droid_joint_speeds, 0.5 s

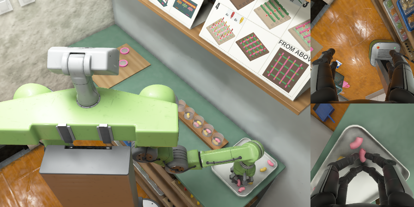R joints 87 -18 53 71 129 136 -40, 97 -574 22, 0 0 -100, 14 99 0, 11, tips 18 -14 146, 18 13 146, -18 6 146, -18 -5 146. L joints 36 -35 58 93 67 -156 121, 316 369 67, 0 0 -100, 0 -100 0, 126, tips 18 74 147, 18 -74 147, -18 -74 147, -18 74 147. Torso joints 731. Base. Camera -518 -216 1333, 63 3 -78, 2 -100 -1

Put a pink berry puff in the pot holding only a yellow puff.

[-0.36, -0.18, 0.47, -0.05, -0.36, 0.48, -0.26, 1.00, 0.000, 0.000, 0.000, 0.000, 0.000, 0.000, 0.000, 0.000, 0.000, 0.000, 0.000, 0.000, 0.00, 0.00, 0.00, 0.00, 0.00, 0.00, 0.00, 0.00, 0.000, 0.000, 0.000, 0.000, 0.000, 0.000, 0.000, 0.000, 0.000, 0.000, 0.000, 0.000, 0.000, 0.000, 0.000, 0.000]
